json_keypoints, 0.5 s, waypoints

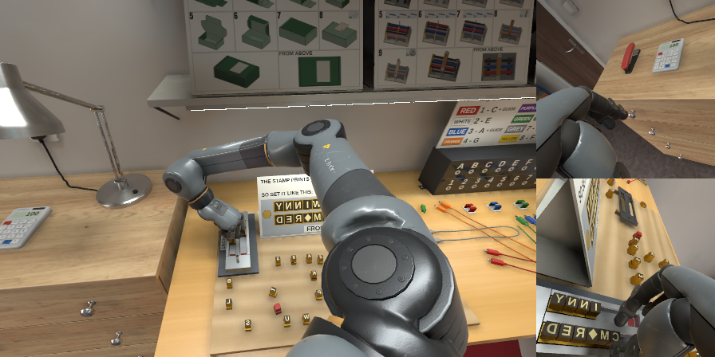R 473 -354 939, 0 0 -100, -94 -33 0, 6, tips 16 31 123, 25 63 125, 6 45 63, -14 43 56. L 570 208 1182, 0 0 -100, -100 0 0, 96, tips 17 13 122, 29 -106 123, 6 -107 125, -18 -107 121. Base. Head -51 38. Camera 105 -67 1493, 50 -61 -61, -78 -63 0
{"right": {"points": [473.1, -353.7, 1059.0, 485.7, -349.4, 939.0, 461.1, -358.1, 939.0], "thumb": [15.8, 31.3, 123.3], "index": [24.9, 62.8, 124.7], "middle": [5.6, 45.1, 63.2], "ring": [-13.6, 43.1, 56.2]}, "left": {"points": [569.9, 208.1, 1302.5, 511.7, 208.3, 1182.6, 627.7, 208.1, 1182.4], "thumb": [16.9, 12.6, 122.0], "index": [29.1, -106.0, 123.5], "middle": [5.6, -106.9, 124.6], "ring": [-18.0, -107.0, 121.0]}, "base": [0.0, 0.0, 0.000], "head": [-0.888, 0.656]}

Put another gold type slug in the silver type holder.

{"right": {"points": [391.6, -330.4, 1080.8, 405.0, -327.6, 960.8, 378.2, -331.8, 960.7], "thumb": [16.8, 30.3, 123.3], "index": [24.7, 62.6, 124.7], "middle": [5.6, 44.1, 74.2], "ring": [-13.4, 40.8, 65.6]}, "left": {"points": [569.3, 208.3, 1302.7, 511.2, 208.4, 1182.8, 627.2, 208.2, 1182.7]}, "head": [-0.886, 0.656]}
